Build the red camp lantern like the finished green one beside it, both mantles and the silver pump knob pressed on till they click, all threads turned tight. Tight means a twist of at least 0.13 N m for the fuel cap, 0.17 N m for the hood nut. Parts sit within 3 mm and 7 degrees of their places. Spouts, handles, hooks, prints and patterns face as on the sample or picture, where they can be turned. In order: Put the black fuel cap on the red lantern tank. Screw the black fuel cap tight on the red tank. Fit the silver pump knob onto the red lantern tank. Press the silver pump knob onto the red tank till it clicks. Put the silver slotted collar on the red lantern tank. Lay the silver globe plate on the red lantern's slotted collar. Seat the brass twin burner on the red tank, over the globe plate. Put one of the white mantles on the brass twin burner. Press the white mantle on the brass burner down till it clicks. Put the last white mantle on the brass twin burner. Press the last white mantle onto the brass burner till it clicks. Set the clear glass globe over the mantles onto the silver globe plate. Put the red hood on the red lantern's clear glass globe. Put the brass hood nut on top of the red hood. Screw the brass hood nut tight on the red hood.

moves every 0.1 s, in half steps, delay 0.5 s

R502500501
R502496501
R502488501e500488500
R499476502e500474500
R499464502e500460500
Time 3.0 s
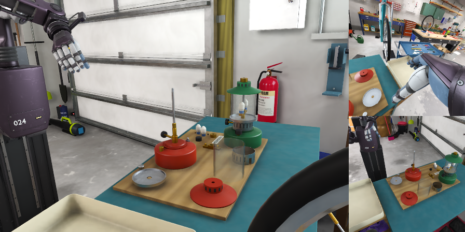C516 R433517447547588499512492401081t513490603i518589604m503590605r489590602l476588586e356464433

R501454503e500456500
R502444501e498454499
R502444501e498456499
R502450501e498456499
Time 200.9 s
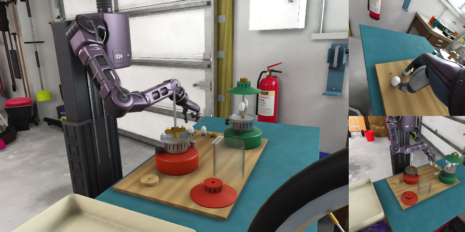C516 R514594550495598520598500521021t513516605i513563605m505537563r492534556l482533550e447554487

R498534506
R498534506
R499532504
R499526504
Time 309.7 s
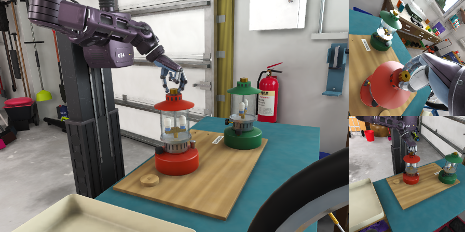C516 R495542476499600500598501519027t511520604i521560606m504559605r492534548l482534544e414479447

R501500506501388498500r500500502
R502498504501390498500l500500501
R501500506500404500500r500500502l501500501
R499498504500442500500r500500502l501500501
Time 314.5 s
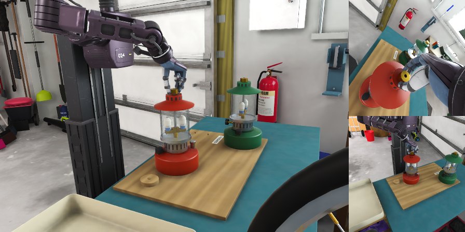C516 R495542476499600500557501582028t512519605i520560606m505559605r492534554l482534548e423485447

hold
R499498502500500500500t501500500
hold
hold
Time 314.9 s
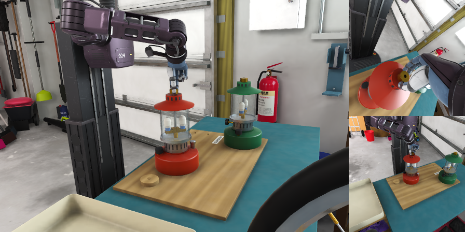C516 R496542476499600501496499600028t512519605i520559606m505559605r492534556l482533550e436486449

hold
hold
R497500501
hold
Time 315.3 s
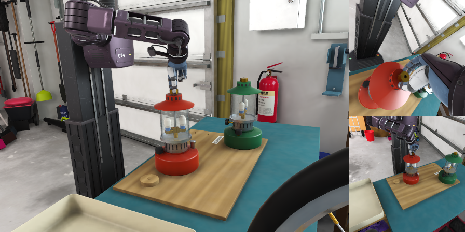C516 R496542476500600501495499600028t512519605i520559606m505559605r492534556l482533550e436486449

hold
hold
R499500504498502499500t500506500i500494500m500495500
R499500504498510499500
R499498502499548502500i500493500m500494500e461492491
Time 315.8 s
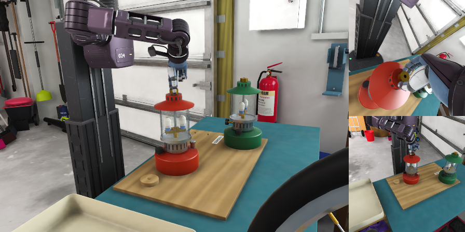C516 R496542476500600501495499600028t513519605i520559606m505559605r492534556l482533550e436486449

R499498502499590502500t500504499i500497499m500498499
R499498502498614499500t501511497i499494498m500495498r500500498l500500498
R497500501499616497500t502517495i498491497m500492496e414484492
R499498502501606498500t503519494i498490497m499490496r500500497
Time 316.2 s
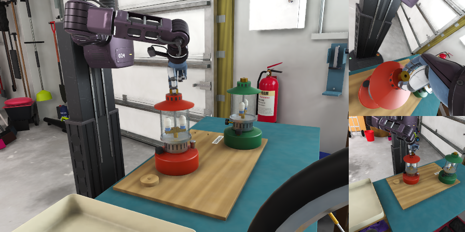C516 R496542476500600500498500600023t513521605i520556606m505556606r492534556l482533550e435486449

R501498503500596500500t503517495i498489497l501500498
R499498504500588500500r500500498
R499498504500584500500m500490496r500500498l501500498e481504500
R499498504501584498500r500500498l500500498
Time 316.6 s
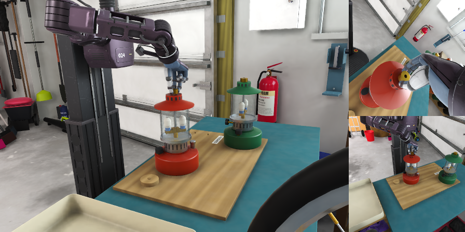C516 R495542476499600499569501572020t512523604i520556606m506557606r492533554l482533549e420483447

R499498502498592499500
R501496503498600499500r500500498l500500498
R501496503498608499500
R501496503498608499500e588476512
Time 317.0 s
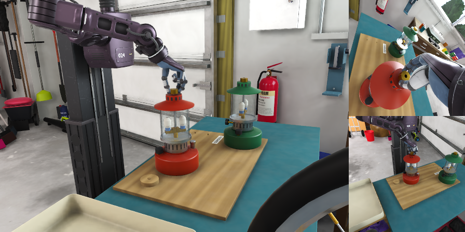C516 R495542476498600500598502519020t512523604i520555606m505556605r492533551l483533547e414481447

R501496503498590499500r500501498l500501499e586458518
R501496503497552501500
hold
hold
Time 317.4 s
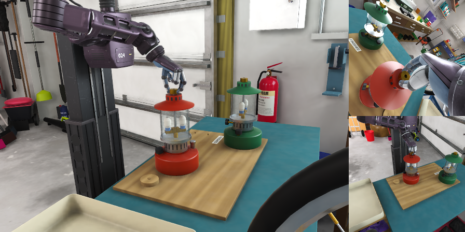C516 R496542476499600501592501460020t513523605i520555606m505556605r492533550l482533545e420482447

R499496502500500500500t503518494r499501499l500501499
Rt502515495i499492497m500492497
R498496503500498500500t501507499i499497499m500497499e496490502
R498496503500494500500t500499500i500501500m500501500r501499501l500499501e493486503
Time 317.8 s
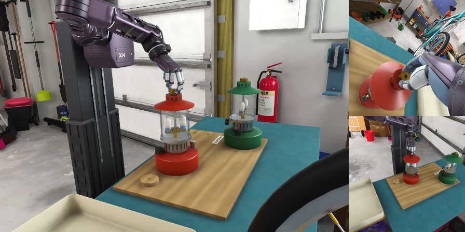C516 R496542476500600500568500426020t512523605i520554606m505556605r492534548l482534544e432477449

R499496504500460500500t500497500i500503500m500503500e461494494
R499498504502418501500t500496500i500504500m500504500
R497498501500394500500
R496500499500392500500i500504500
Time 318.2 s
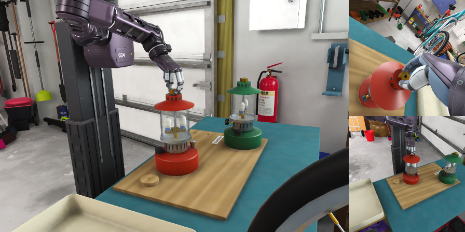C516 R496542476500600500569500427021t513522605i520555606m505556606r491535547l482535543e432476450

R499500502500400500500t500500499i500501500r499500502l500500502
R502500504501410498500l500500503
R503500502501418498500t500501500r499500504
R502500501500420500500m500499500l500500502
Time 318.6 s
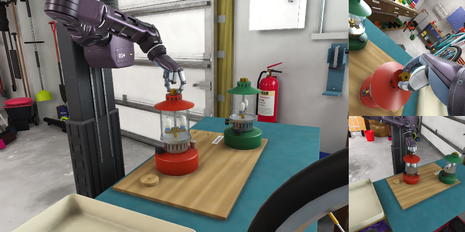C516 R495542476499600500597501474029t513518605i520559606m505560606r493534548l482534544e420477448

R502500501500418500500r500499503
R501498503501414498500r500500502l500500501
R501498503501404498500r500500502l500500501
R499500504500392500500l500500501
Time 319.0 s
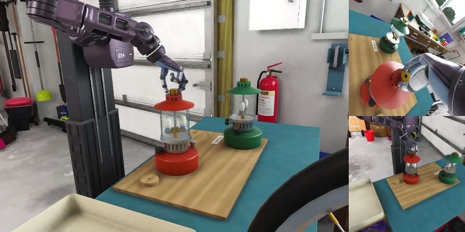C516 R495542476499600500596501529029t513519604i520560606m505560606r492534551l482534546e414477447

R501500506502388501500r500500502e580518509
R501500506503394499500l501500501
R501498503501426498500
R498498503500466500500e526496508
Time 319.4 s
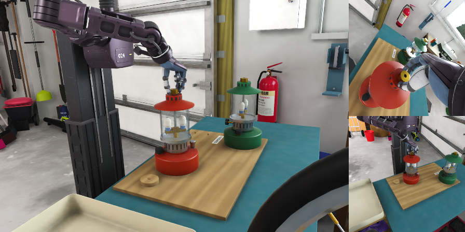C516 R496542476499600500555501583028t513519605i520560606m505559606r492533554l481534548e420482447

R496498502l500499501
hold
hold
Rt500505500i500493500m500494500
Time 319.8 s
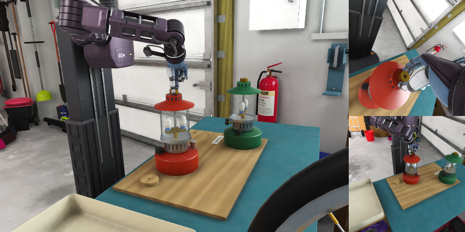C516 R496542476500600501497499600028t513519605i520560606m505559606r492533556l482534549e435485449

R501500503498510499500
R501500503498550499500t500505500i500493500m500494500
R499500502497590501500t500504499i499497499m500498499
R497500501500614500500t501511497i499494498m500495497r500501498l501500499e415484487
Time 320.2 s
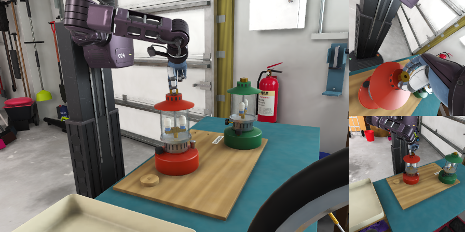C516 R496542476499600501496499600028t513519605i520560606m505559606r492533556l482533550e436484449

R497500501500616500500t502518495i498491497m500492496r500500497l501500498
R499498502500606500500t503518494i498490497m499490496
R501498503498590499500r500500498l501500498
R499498504498584499500r500500498l500500498e467494500
